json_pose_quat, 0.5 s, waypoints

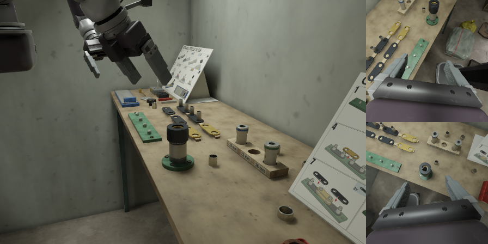R 316 -341 250, 57 1 -82, 17 -98 10, 90. L 403 32 219, 7 -68 -73, -99 1 -10, 94. Base. Camera -12 -846 347, 61 72 -32, 76 -65 0
{"right": {"position": [0.316, -0.341, 0.250], "rotation": [0.022, 0.950, 0.094, 0.297], "gripper": 0.090}, "left": {"position": [0.403, 0.032, 0.219], "rotation": [0.223, 0.642, -0.674, 0.290], "gripper": 0.094}, "base": [0.000, 0.000, 0.000]}

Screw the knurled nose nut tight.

{"done": true}
